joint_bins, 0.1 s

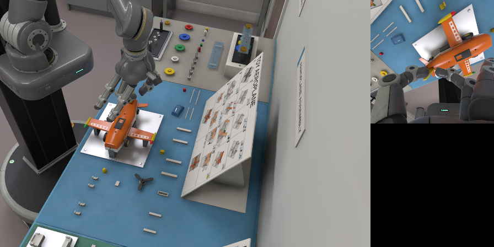R joints -92 25 -86 126 14 71 63, 417 133 137, -6 6 -100, -11 -99 -5, 12, tips 0 -19 158, 30 122 160, 0 17 160, -30 125 157. Torso joints 654. Base. Camera 1006 -385 887, -40 53 -75, 75 66 7

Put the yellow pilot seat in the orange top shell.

147 123 148 122 120 127 96 21 128 128 128 128 128 128 128 128 128 128 128 128 128 128 128 128
